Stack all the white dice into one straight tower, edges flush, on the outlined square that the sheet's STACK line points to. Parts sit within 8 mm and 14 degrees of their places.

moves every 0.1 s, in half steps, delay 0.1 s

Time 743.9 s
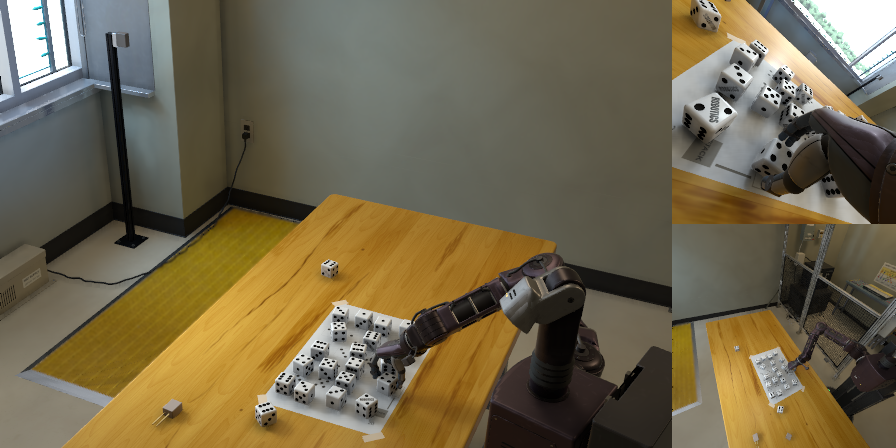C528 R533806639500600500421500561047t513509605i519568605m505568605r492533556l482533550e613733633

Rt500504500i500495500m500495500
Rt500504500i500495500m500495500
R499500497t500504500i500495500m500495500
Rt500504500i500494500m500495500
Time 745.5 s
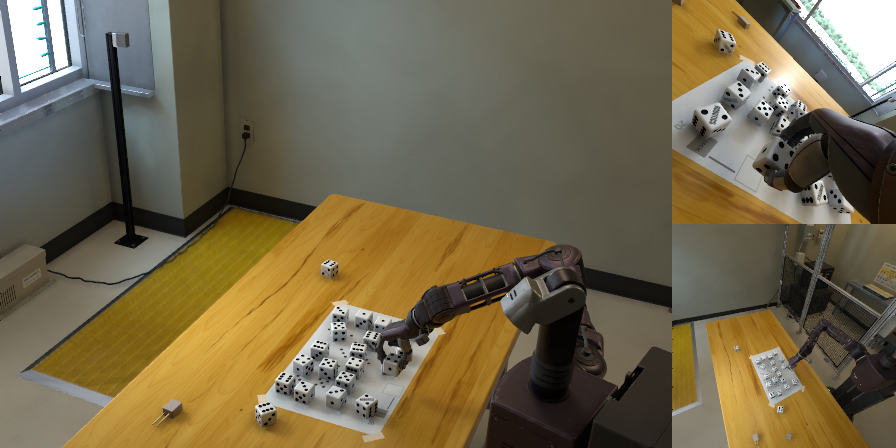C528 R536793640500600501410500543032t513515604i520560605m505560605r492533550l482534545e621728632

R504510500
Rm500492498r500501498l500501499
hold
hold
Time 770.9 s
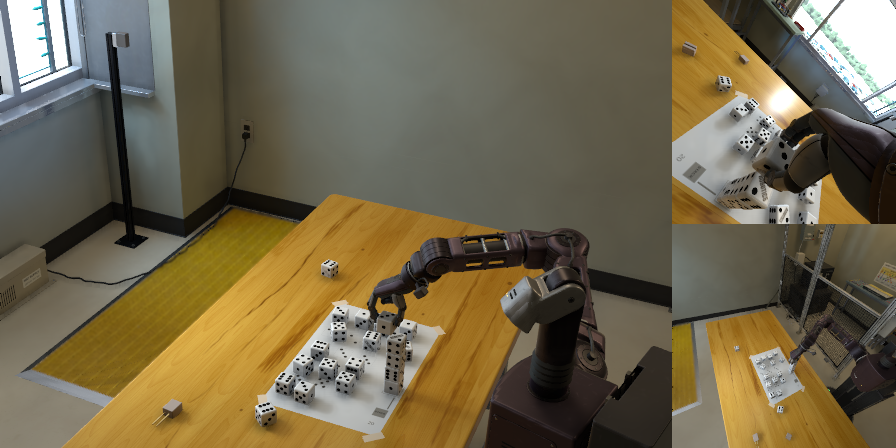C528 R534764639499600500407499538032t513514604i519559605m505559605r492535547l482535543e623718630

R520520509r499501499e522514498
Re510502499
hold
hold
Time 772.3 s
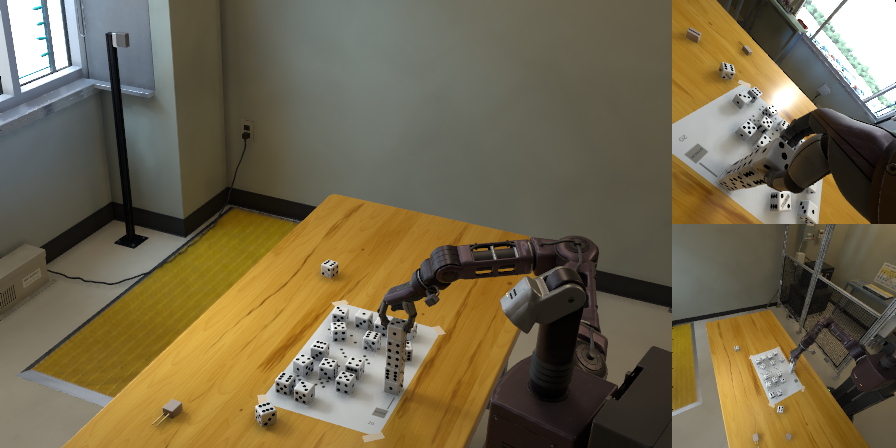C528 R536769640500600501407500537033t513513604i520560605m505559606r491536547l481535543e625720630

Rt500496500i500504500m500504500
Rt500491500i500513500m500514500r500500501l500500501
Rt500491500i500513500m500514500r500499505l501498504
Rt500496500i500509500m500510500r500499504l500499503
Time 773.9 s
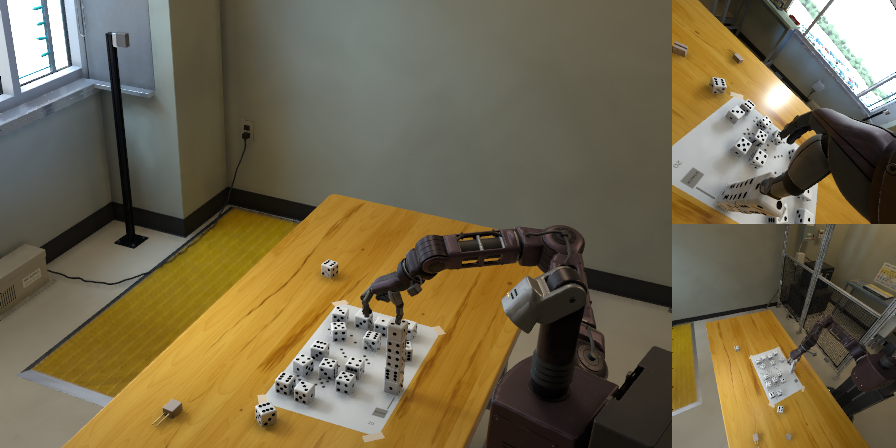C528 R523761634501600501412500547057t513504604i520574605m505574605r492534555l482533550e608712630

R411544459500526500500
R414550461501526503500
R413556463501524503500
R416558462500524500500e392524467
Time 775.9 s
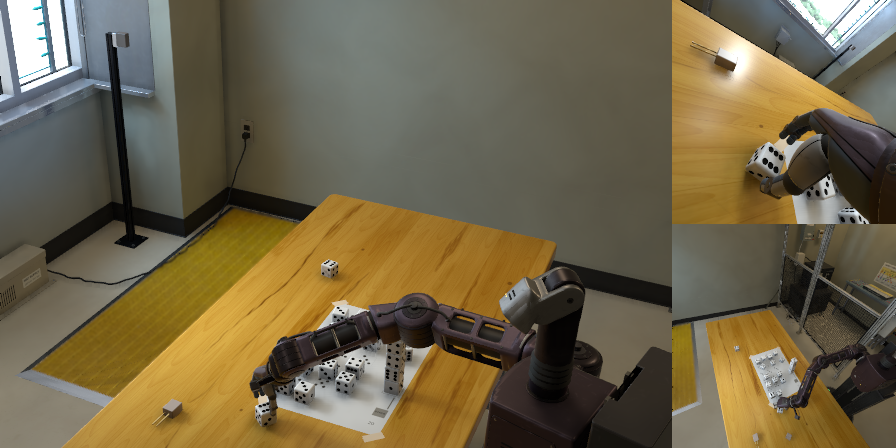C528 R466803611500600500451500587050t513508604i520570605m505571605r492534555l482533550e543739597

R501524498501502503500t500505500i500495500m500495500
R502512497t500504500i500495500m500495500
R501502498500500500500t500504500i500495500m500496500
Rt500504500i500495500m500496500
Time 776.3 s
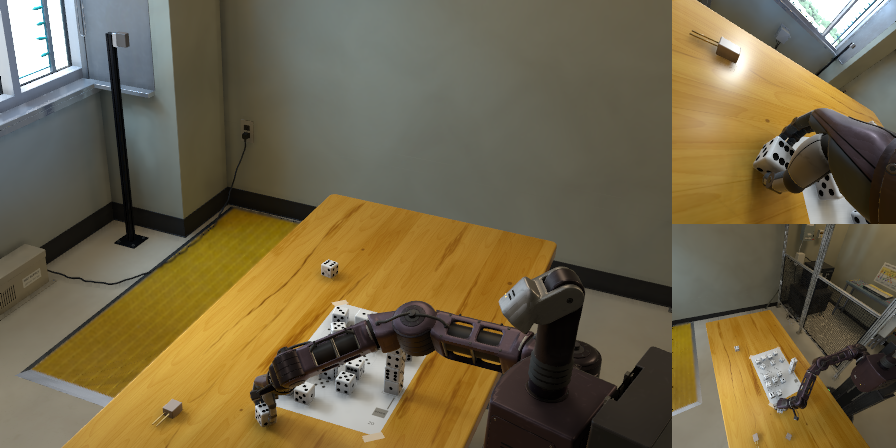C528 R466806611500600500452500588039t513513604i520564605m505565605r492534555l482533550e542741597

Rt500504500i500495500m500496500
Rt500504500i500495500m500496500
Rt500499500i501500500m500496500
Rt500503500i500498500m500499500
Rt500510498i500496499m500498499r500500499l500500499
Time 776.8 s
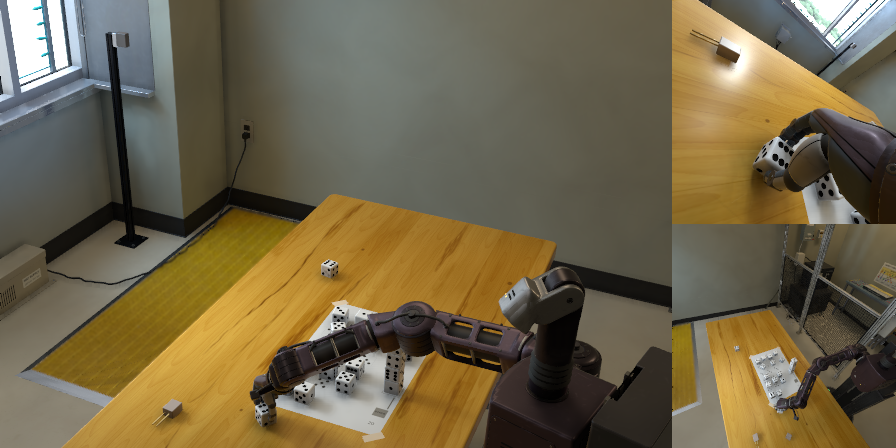C528 R466806611500600500452500588035t513513605i520562606m505561605r492534555l482533550e542741597

Rt501516497i499493498m500496498r500500497l500500498
Rt501516497i499492498m500494498
Rt501515497i499491498m500492498l501500498
Rr500500498l501500498
Rr500500498
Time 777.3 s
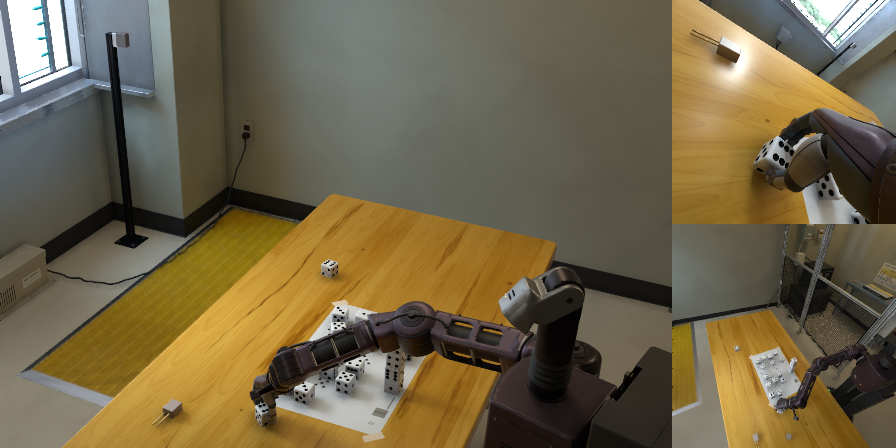C528 R466806611500600500452500588032t513516604i520561605m505561605r492534552l483533547e542741597

Rm500493498r500500498l500500498
hold
R501494498r500500498l500500498
R501474498
R503448499
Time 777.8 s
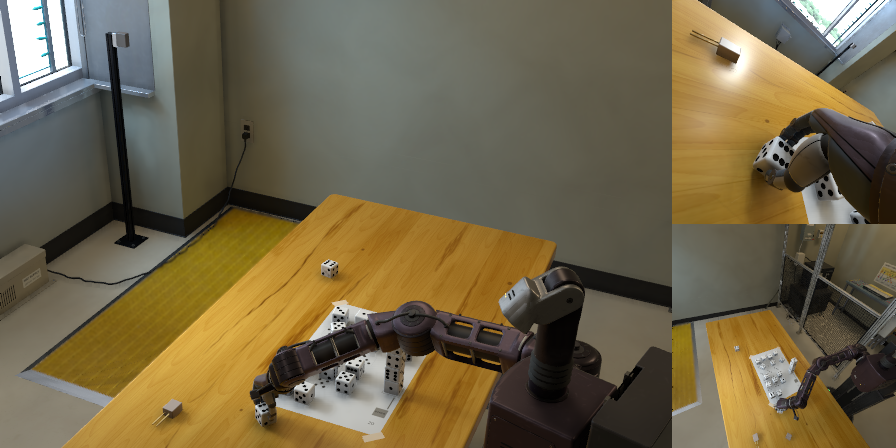C528 R466804611500600500452500588032t512516604i520561605m505561605r492533549l483533544e543739597

R511422501500498500500t502516497r499501499l500501499
R522408506500494500500
R544412516500488500500e549426555
R566422526500482500500
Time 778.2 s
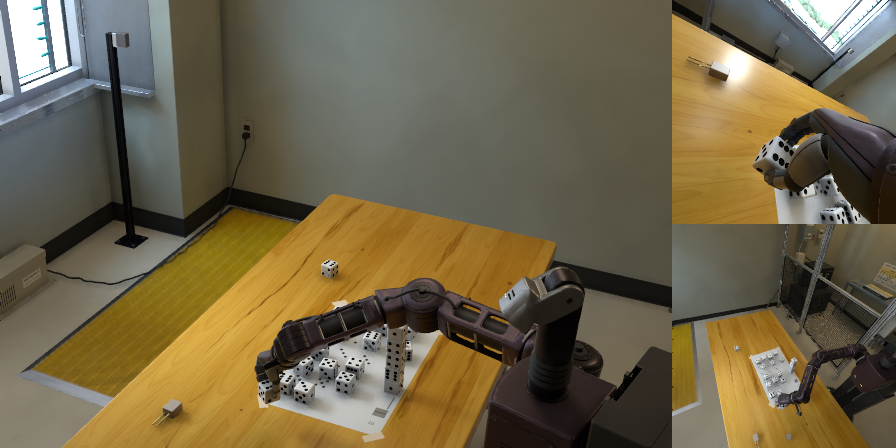C528 R471786613499600500448499585032t513516604i520561605m505561605r491534548l482534544e549726606

R576428529500478500500r500501499l500501499
R577428530499476497500
R578428528499476497500
R578430528499478497500
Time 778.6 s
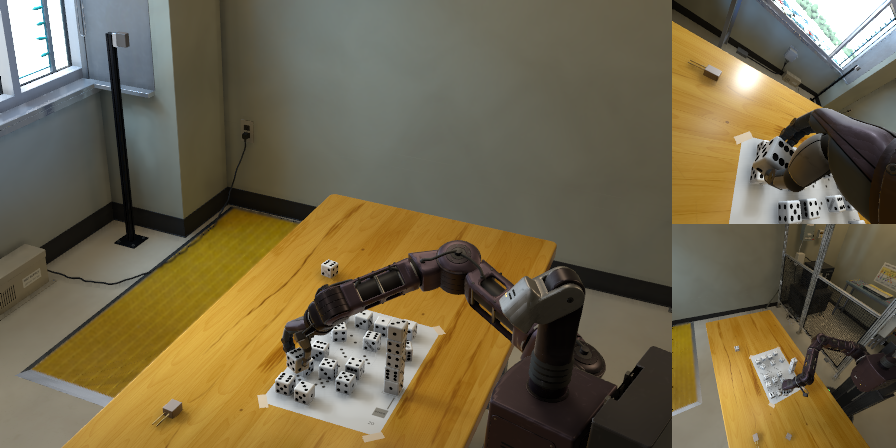C528 R487771620499600500434499575032t513516604i520561605m505561605r492535548l482535543e568715620

R580432529498478499500
R581436532500478500500e600472533
R585446532501476498500e603482528
R592456533499476497500e608494524
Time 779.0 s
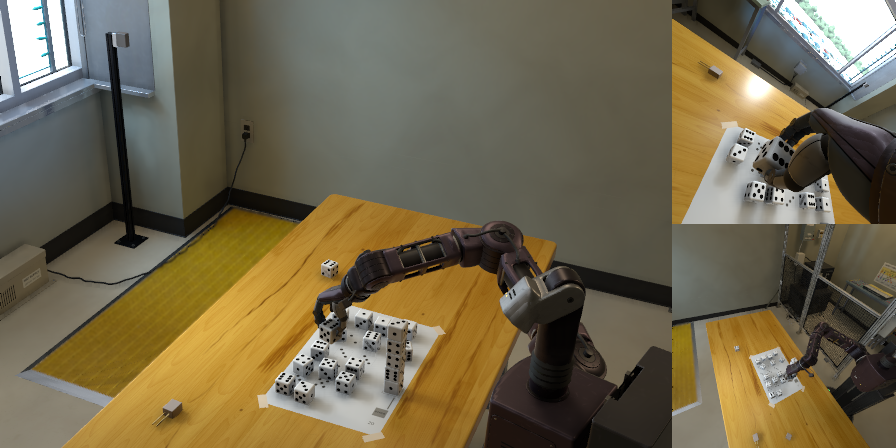C528 R505758627499600501422499563032t513516604i520561605m505561605r492535547l482535543e590710627

R594470537498476499500e612510521
R596482538500476500500e611520514
R599492537501478498500
R597500536499478497500
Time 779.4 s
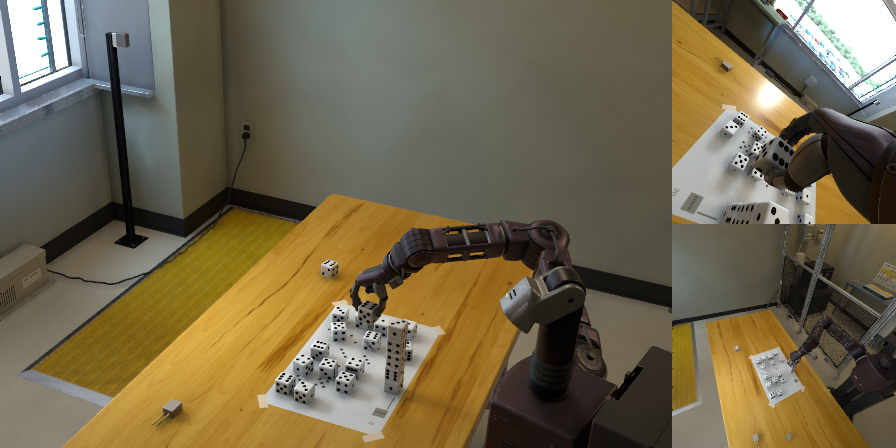C528 R526753635499600501413499548032t513516604i520561605m505561605r492535547l482535543e614713630

R572512527498484499500
R546522517500490500500
R519518506
R504506500499498497500
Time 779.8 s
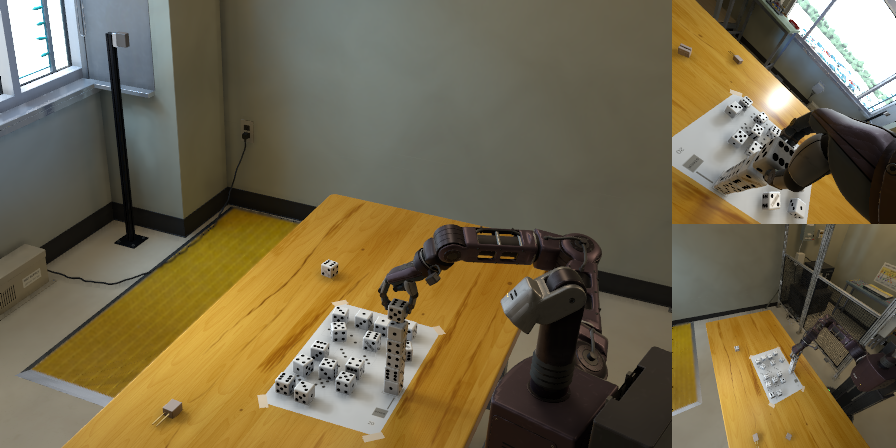C528 R537757640499600500409499541032t513516604i520561605m505561605r492535547l482535543e626719630

hold
hold
R499506497
R498514499503500499500
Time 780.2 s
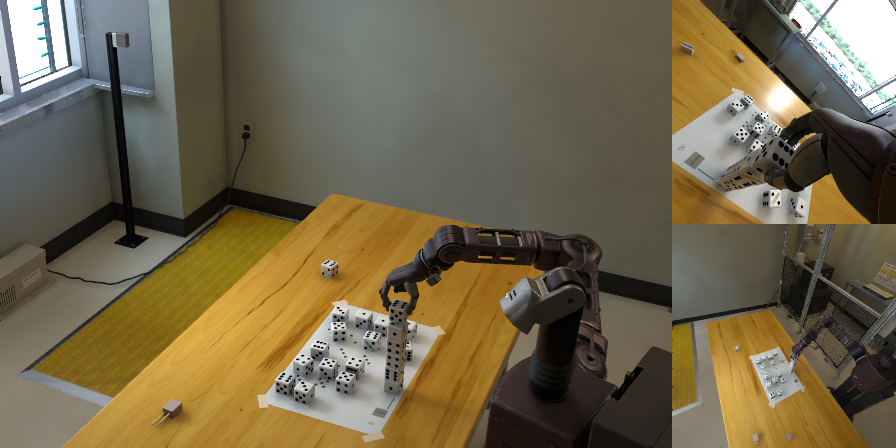C528 R537757640500600500408500540032t513516604i520561605m505561605r492535547l482535543e626719630

R498512499
R499506497
R499502497
R499500497
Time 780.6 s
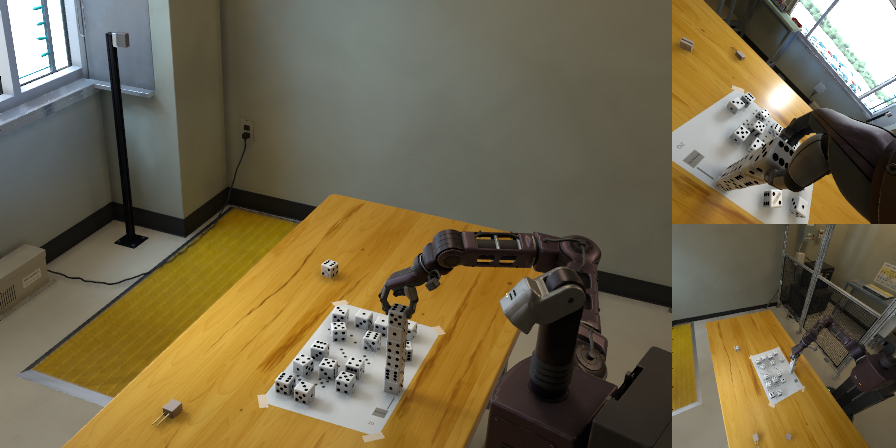C528 R537759640500600501408500540032t513516604i520561605m505561605r492535547l482535543e626720630

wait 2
Rt501508499i500496499m500497499
Rt500499500i500499500m500499500
Rt500498500i500502500m500502500
Rt500496500i500504500m500504500
Rt500491500i500512500m500511500r500500502l500499501
Rt500491500i500511500m500511500l501498502
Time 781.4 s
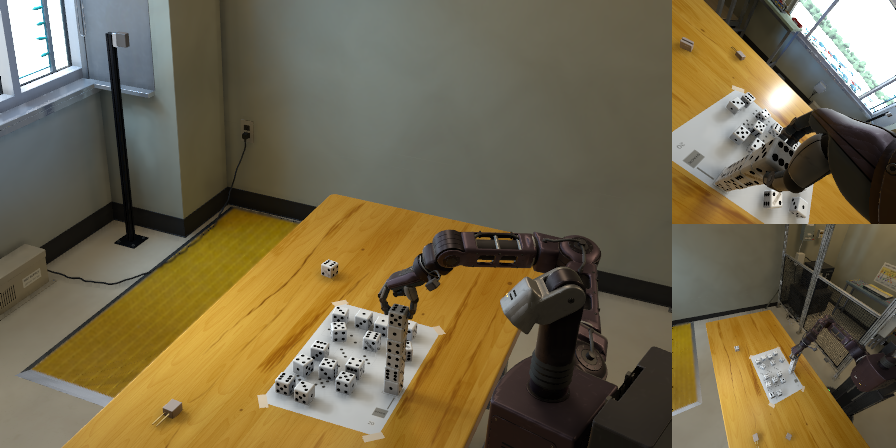C528 R537759640500600501408500540043t513510605i520566605m506566605r492535548l482535543e625720630

Rt500494500r500499505l500498504
Rm500503500r500499503
hold
Rr500500502l500501503
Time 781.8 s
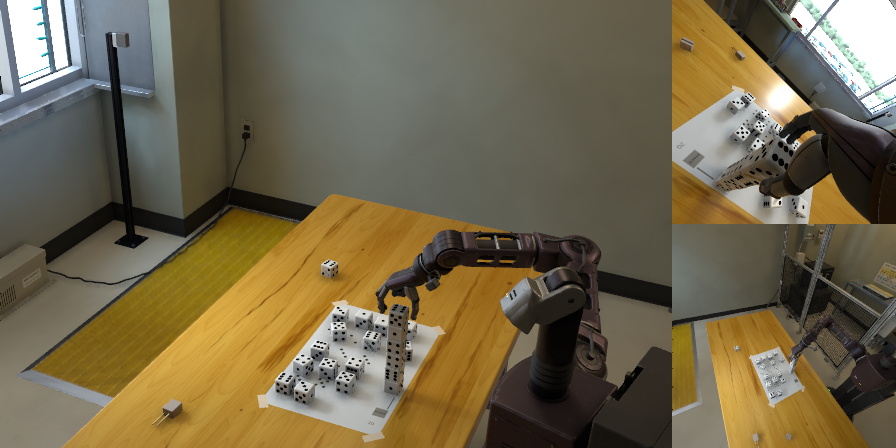C528 R537759640500600501408500540057t513504605i520574605m506574605r492534552l482533547e625720630

hold
Rl501500501
R499490497r500500502l500500501
R499476497
R499460497l500500501
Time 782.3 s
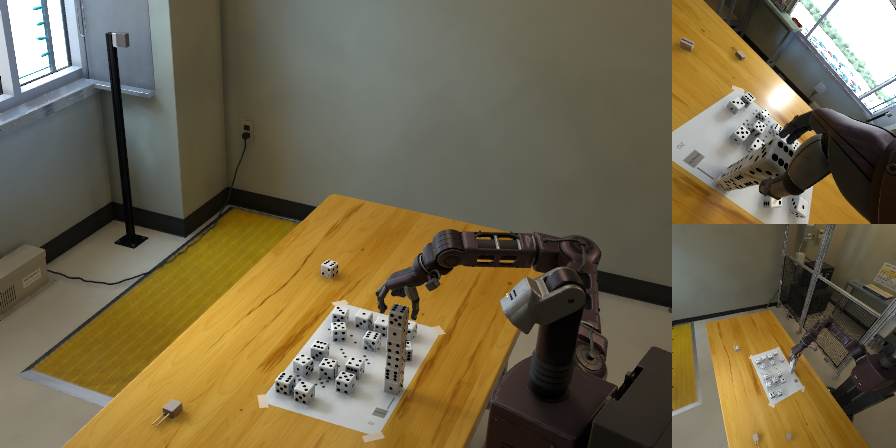C528 R537758640500600501408500540057t513504605i520574605m506574605r492534554l482533549e625719630

R499446497
R499442497e496474495
R499452497
R499468497
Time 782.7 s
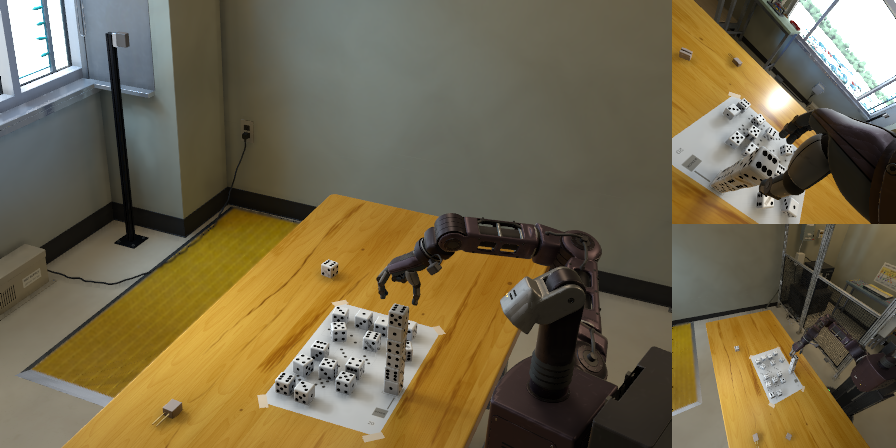C528 R537747640500600501408500540057t513504605i520574605m506574605r492534555l482533550e624715629

hold
hold
hold
hold
hold
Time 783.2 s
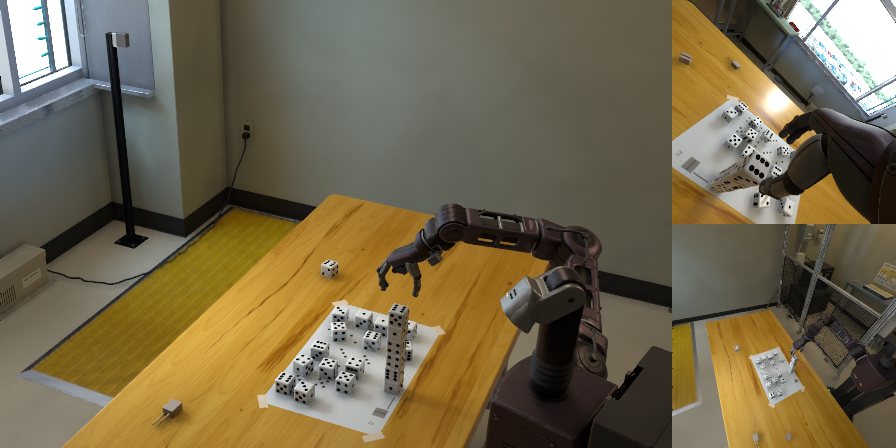C528 R537744640500600501408500540057t513504605i520574605m506574605r492534555l482533550e624714629

B500497502
B500491507
B501485512
R503500504 B501480516
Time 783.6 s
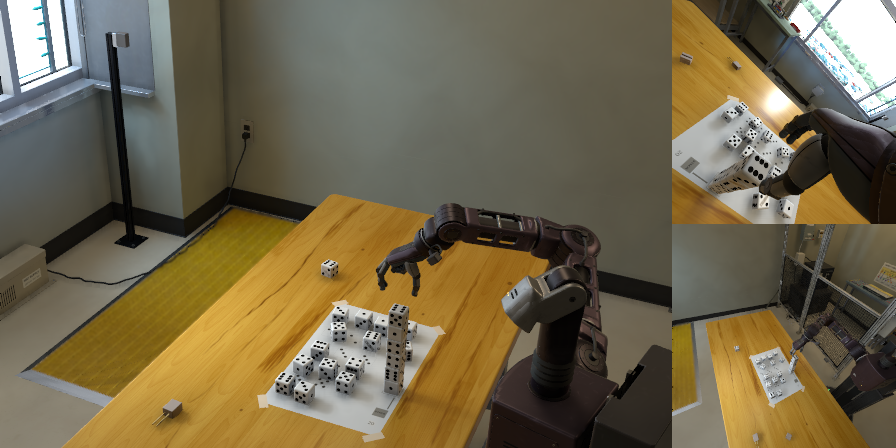C528 R536744641500600501408500538057t513504605i520574605m506574605r492534555l482533550e624714633

B501474520
B501468524
B502462528
B502459531
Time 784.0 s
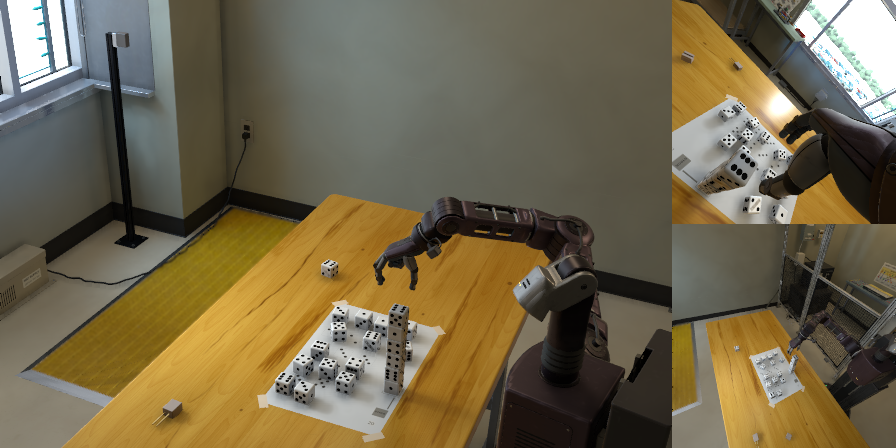C528 R535744648500600501405500532057t513504605i520574605m506574605r492534555l482533550e623714645

B502454535
B503451538
B503446542
B503444543
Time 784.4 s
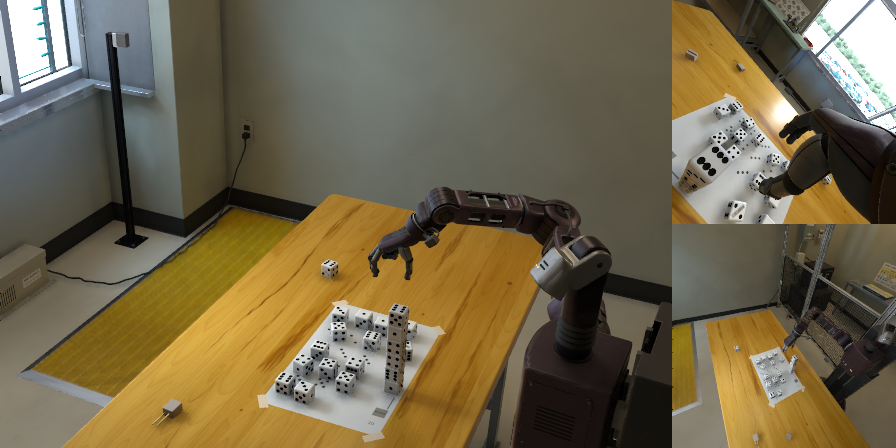C528 R532744658500600501402500520057t513504605i520574605m506574605r492534555l482533550e620714666

B504442545
B505440547
B504439547
B504439546
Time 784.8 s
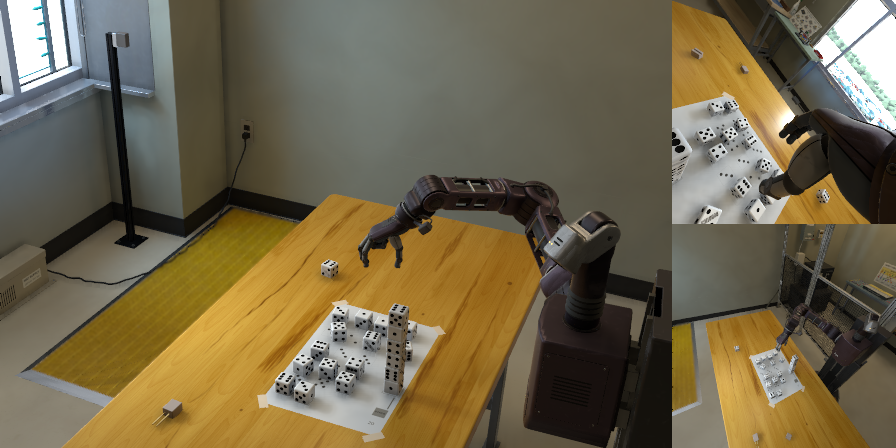C528 R527745670500600501400500506057t513504605i520574605m506574605r492534555l482533550e612714689

B504438547
B504439547
B504440547
B504442545
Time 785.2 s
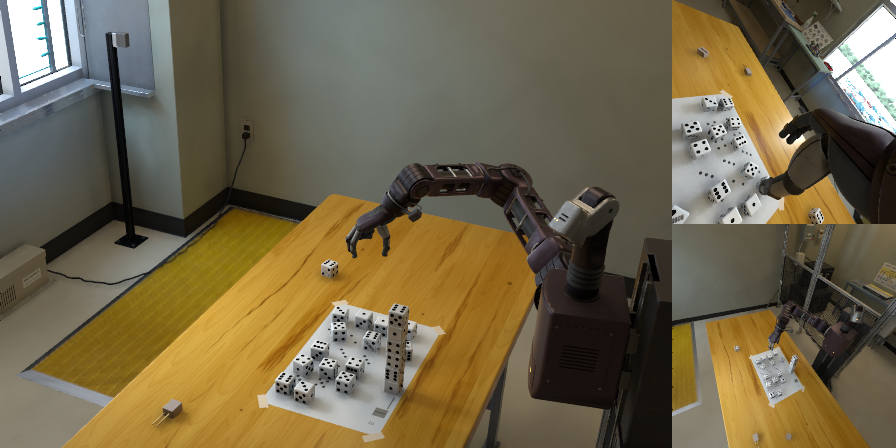C528 R520744681500600501400500492057t513504605i520574605m506574605r492534555l482533550e601714713

B503445542
B503447540
B503451537
B502455535
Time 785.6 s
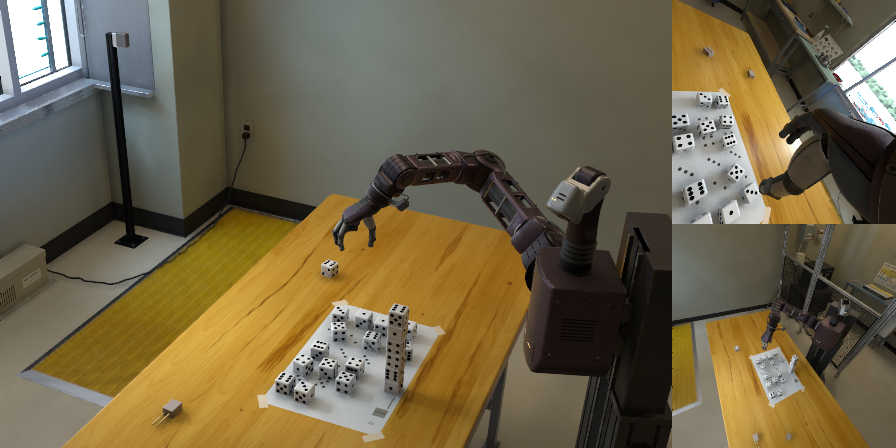C528 R512744689500600501402500480057t513504605i520574605m506574605r492534555l482533550e589714731

B502459532
B502465527
B502470523
B501475519
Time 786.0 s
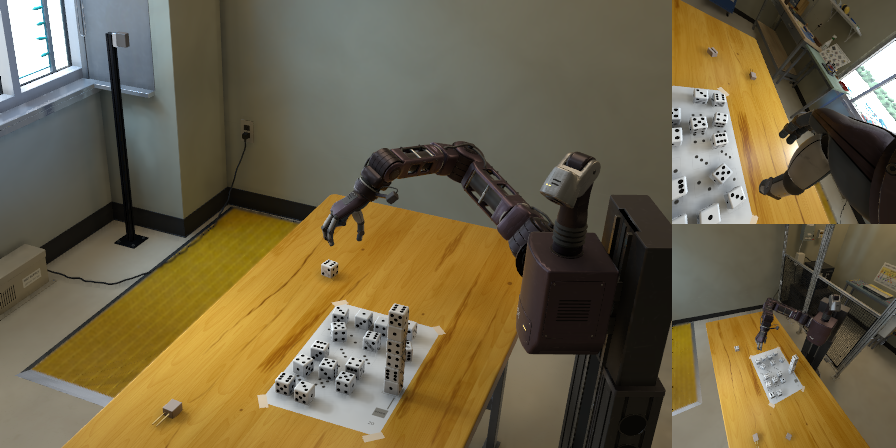C528 R506744695500600501404500471057t513504605i520574605m506574605r492534555l482533550e579714743

B500481515
B500487510
B500493506
hold
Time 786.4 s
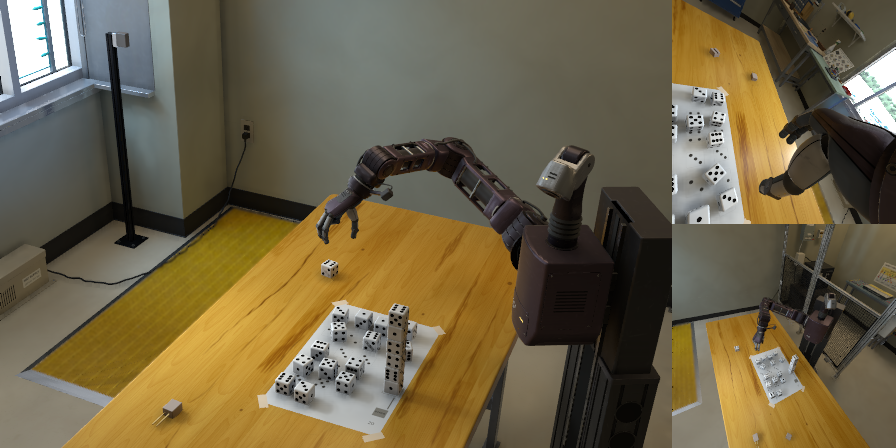C528 R504744696500600501405500468057t513504605i520574605m506574605r492534555l482533550e576714747

hold
hold
hold
hold
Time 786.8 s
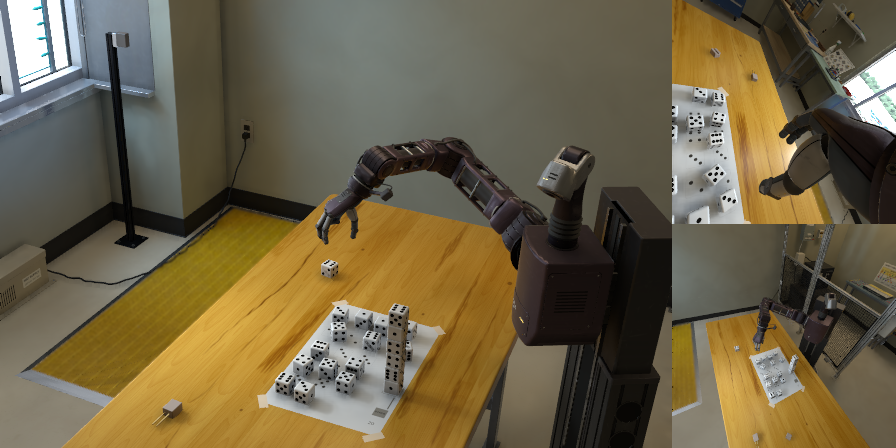C528 R504744696500600501405500468057t513504605i520574605m506574605r492534555l482533550e576714747

hold
hold
R497512480500494500500
R491528458500488500500
R486544439500480500500
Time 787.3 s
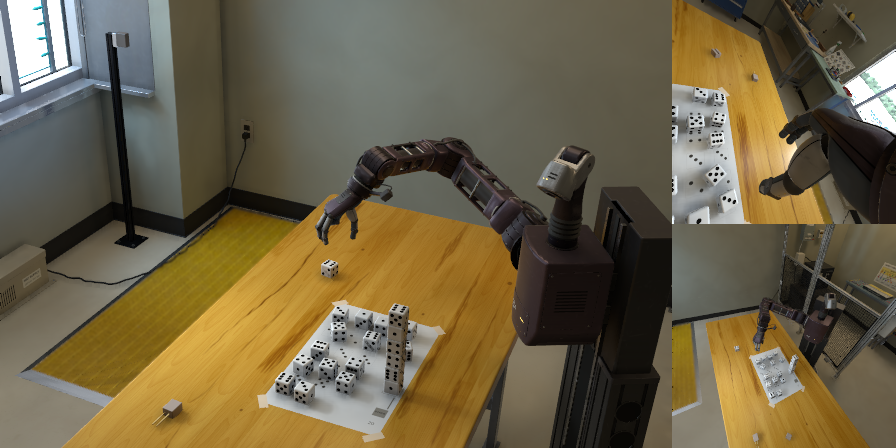C528 R504746694500600501406500465057t513504605i520574605m506574605r492534555l482533550e573714746

R481554427500476500500
R480558422500474500500
R481560420500474500500
R482560421499474502500e452510459
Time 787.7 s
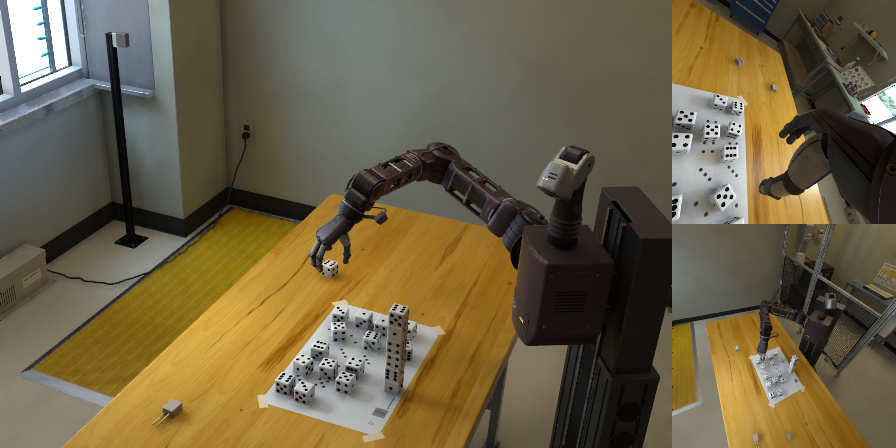C528 R499758678500600501414501449057t513504605i520574605m506574605r492534555l482533550e563717738

R481558423499474502500
R481558423499474502500
R481558420497474501500
R481558420500474500500
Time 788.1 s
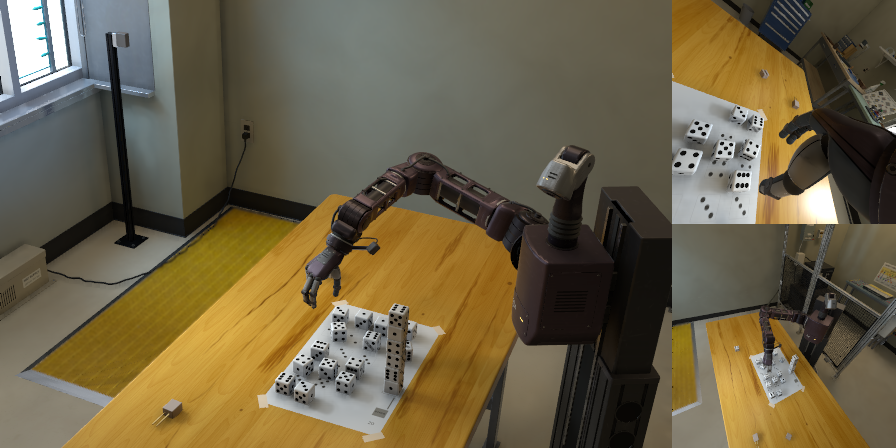C528 R495772662500600501426500433057t513504605i520574605m506574605r492534555l482533550e552721728

R482558421500474500500
R481558423499474502500
R481558423499474502500e463538431
R482556421499476502500
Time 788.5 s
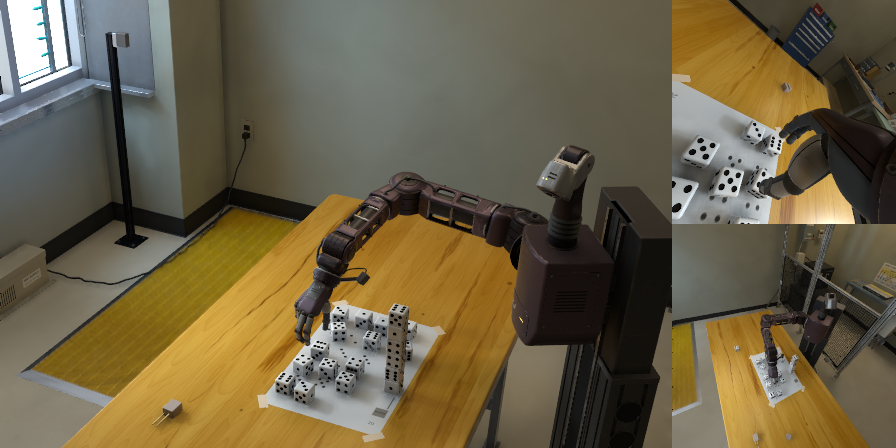C528 R490785645500600500441501419057t513504605i520574605m506574605r492534555l482533550e542729713

R482554426499476502500
R487552442499480502500
R493544464499488502500
R497524485
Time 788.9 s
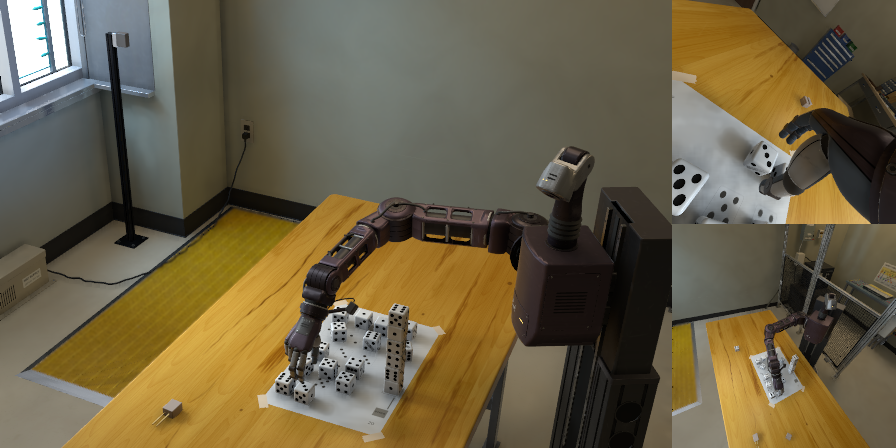C528 R487797631500600500454500411057t513504605i520574605m506574605r492534555l482533550e538739701

hold
R501498498
hold
R501502498t500505500i500495500m500495500
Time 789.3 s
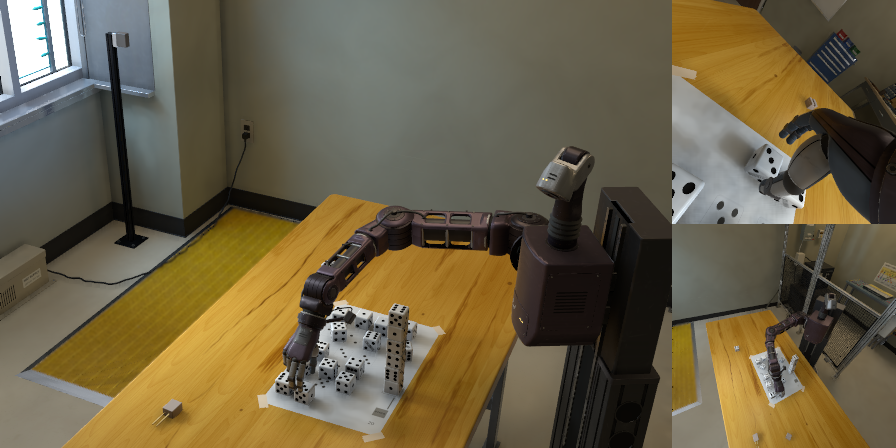C528 R486798630500600500455500411057t513504605i520574605m506574605r492534555l482533550e538740700

R501520498
R499538497i500495500m500495500
R499536497t500504500i500495500m500495500
R502522497500498500500t500504500i500495500m500495500
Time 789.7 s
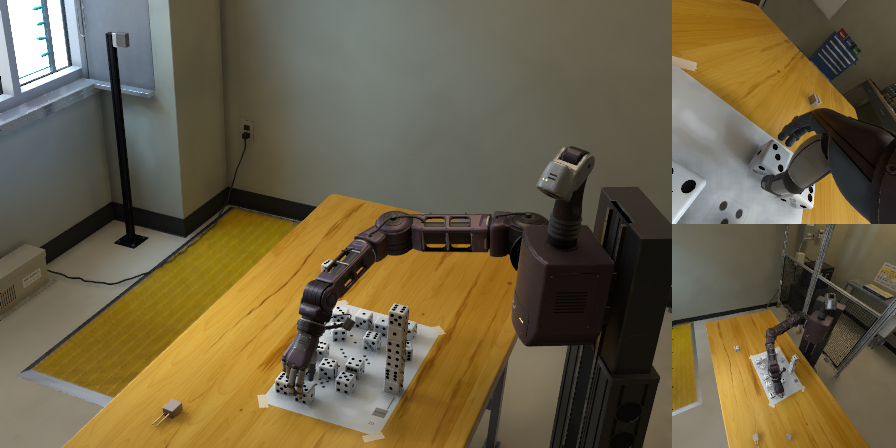C528 R486805630500600500455500411046t513509605i520568605m506568605r492534555l482533550e538744698

R504510497t500504500i500495500m500495500
Rt500504500i500495500m500495500
Rt500504500i500495500m500495500
Rt499504500i500495500m500495500
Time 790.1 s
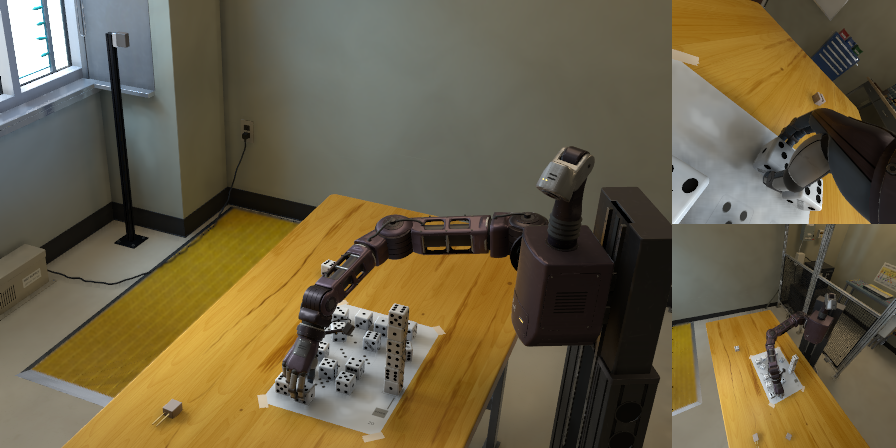C528 R486806629500600500456500410035t513513605i520562605m505562605r492534555l482533550e538745698

Rt500501500i499499500m499500500
Rt500507499i499498499m500498499r500500499
Rt501514498i499495499m500496499r500500497l500500498
Rt501516497i499493499m500493498l501500498
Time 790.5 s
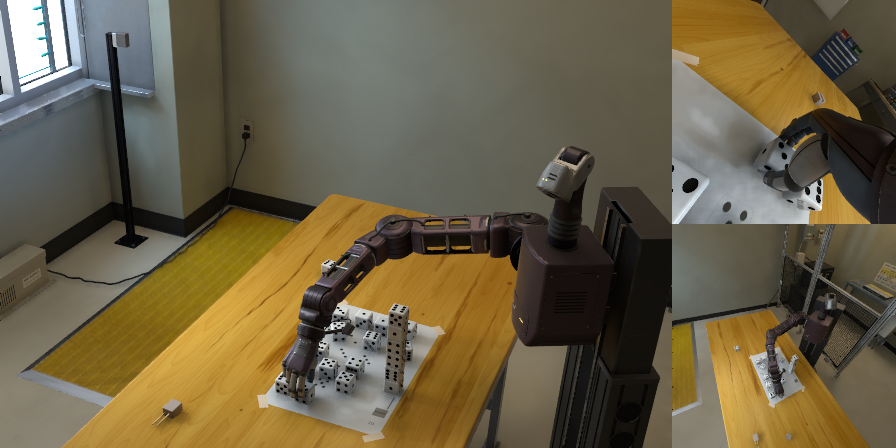C528 R486806629500600500456500410034t513515605i520561605m505561605r492534554l482533549e538745698

R503494499
R503474499t501516497i499491498m500491498r500500498l501501498e498476503
R503446499r500500498
R505416498r500500498l500500498
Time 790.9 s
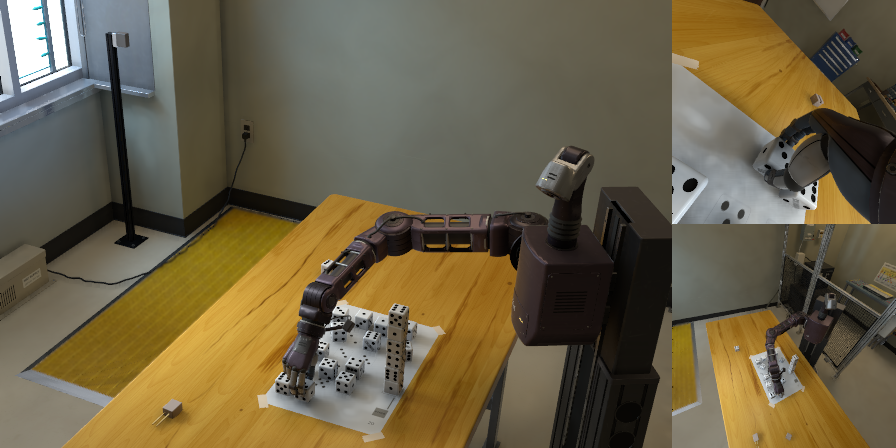C528 R486801630500600500456500410032t513515605i520561605m506561605r492534551l482534547e538741699

R513400501
R526394503r500500498l500500498
R537394504501498498500e510432526
R543398506
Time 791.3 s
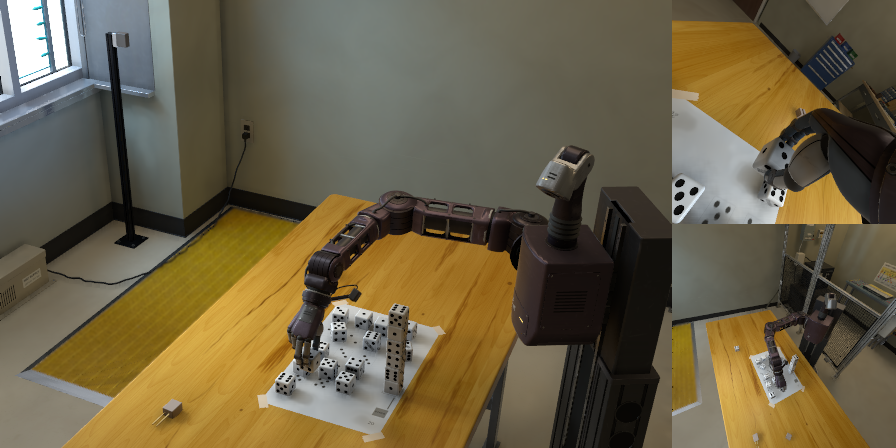C528 R491779631500600500456500410032t513515605i520560605m506560605r492534549l482534545e539728705

R544396507r500501498l500501498
R544398507500498500500
R549400507
R561410509501496498500e527446526
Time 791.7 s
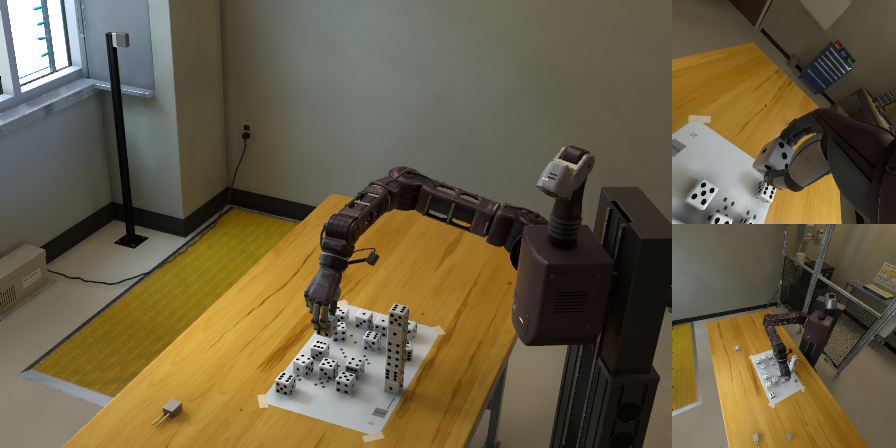C528 R500757632499600500457500410032t513515605i520560605m506560605r492535547l482535543e544716711

R576422511m499492497r499501500
R591446514
R600466517500498500500
R607484519e538476547
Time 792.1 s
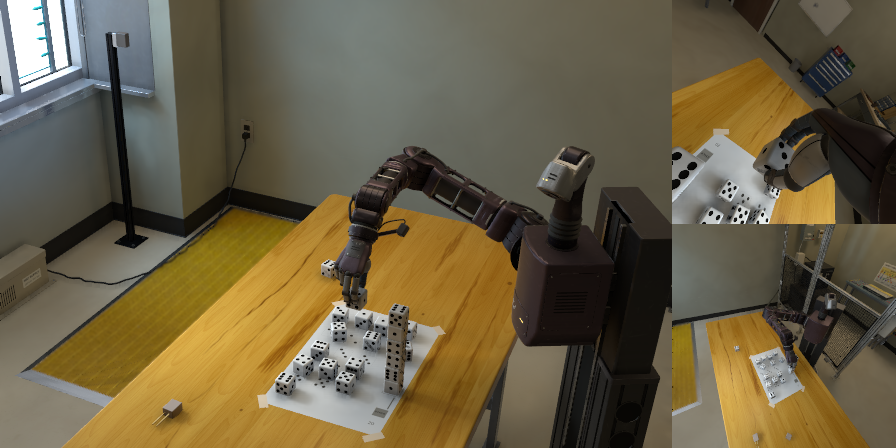C528 R519744636499600500459500409032t513515605i520560605m505560605r491535547l482535543e551707719

R605496518501498498500e536480543
R582512514e524494532
R553524507501498498500e513504521
R524518502e506504510
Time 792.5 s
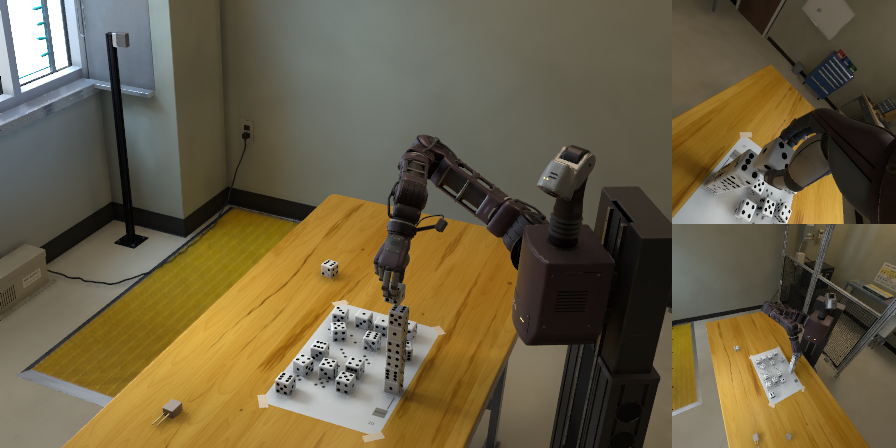C528 R536746639499600500460500409032t513515605i520560605m505560605r491535547l482535543e557705726

R508506498
hold
hold
R499508497500498500500
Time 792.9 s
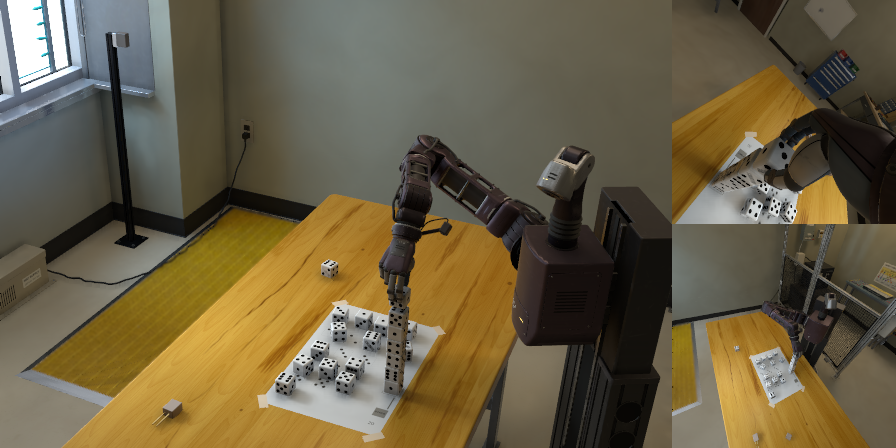C528 R537747639500600501460500408032t513515605i520560605m505560605r491535547l482535543e557705727

R500516496
R500514496
R502508497
hold
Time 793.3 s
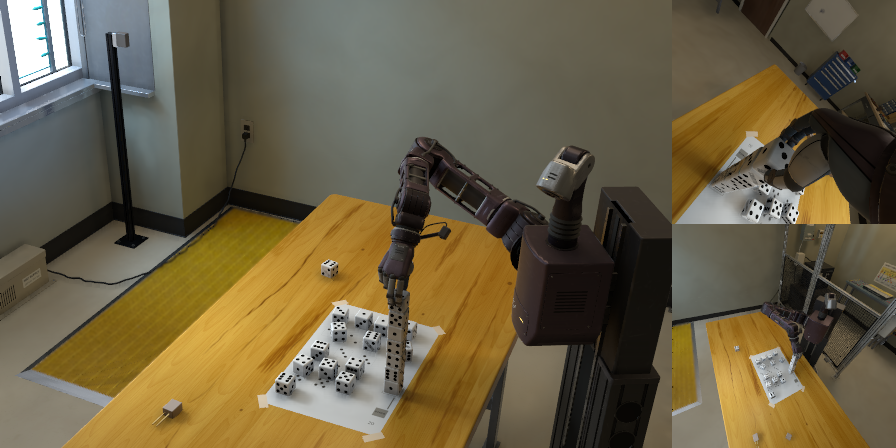C528 R537750639500600500461500408032t513515605i520560605m505560605r491535547l482535543e556706726

hold
R501500498
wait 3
Rt500508499i500496500m500496499
Rt501500500i500499500m500499500
Rt500498500i500502500m500502500
Rt500496500i500504500m500504500
Rt500491500i500511500m500512500r500500501l500500501
Rt500491500i500512500m500512500r500499504l501498502
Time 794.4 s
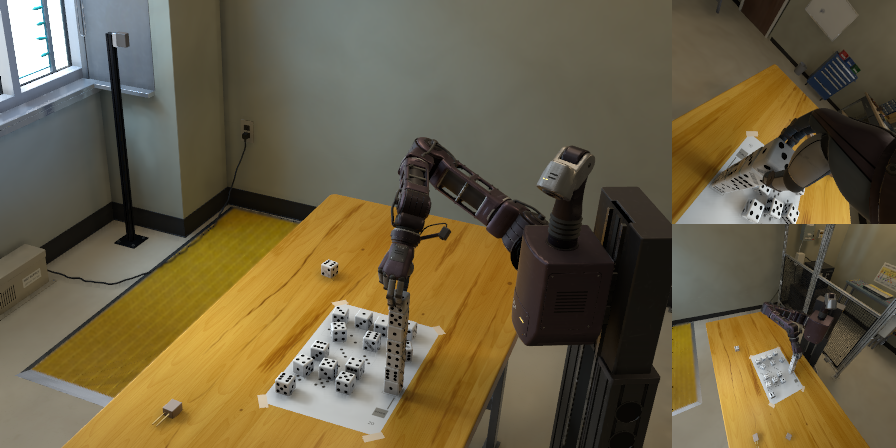C528 R537750639500600500461500408039t513512605i520564605m505563605r491535547l482535543e556706726

Rt500494500i500508500r500499503l500498504
Rm500503500r500499505l500499502
Rl500500502
Rt500501500r500500504l500501503
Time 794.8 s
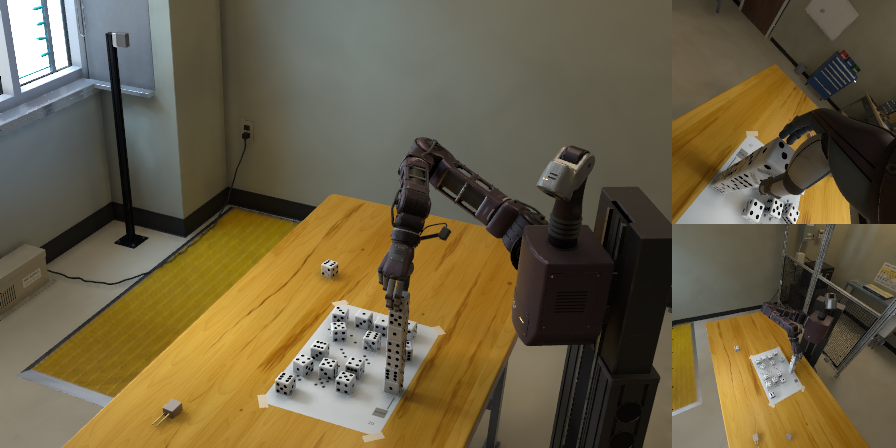C528 R537750639500600500461500408057t513504605i520574606m505574605r491534552l482533546e556706726

R501486498r500500502
R501464498l500500501
R481454505500502500500r500500501l501500501
R447460514500504500500
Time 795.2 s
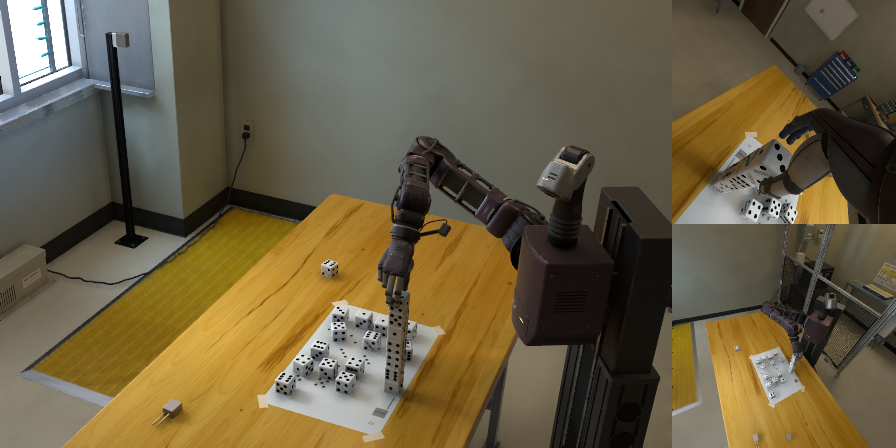C528 R536745639500600500461500408056t513505605i520574606m505574605r491534555l481534549e557705726

R421486522500508500500e496510500
R413522524500510500500l500499501e490522501
R419552521500510500500e486532501
R430570518499510502500
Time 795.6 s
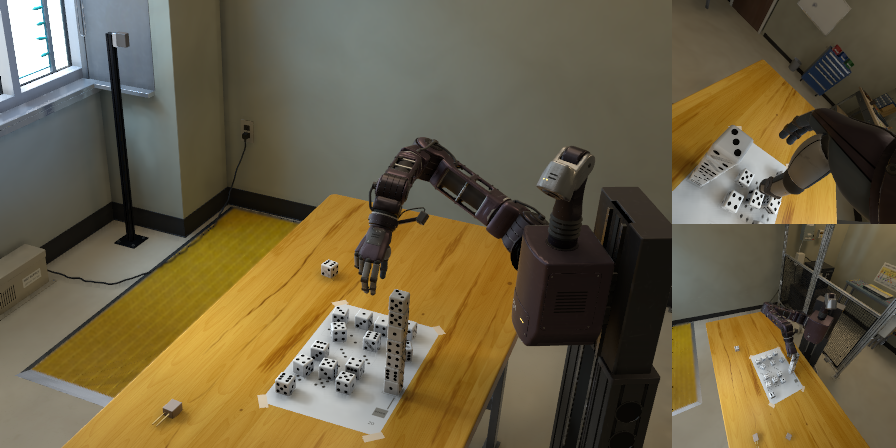C528 R520745644500600500455500411056t513505605i520574606m505574605r491534556l482533550e554709726

R438580516501510503500
R445584517502510501500
R448586515500510500500
R447586514499510502500e484540491
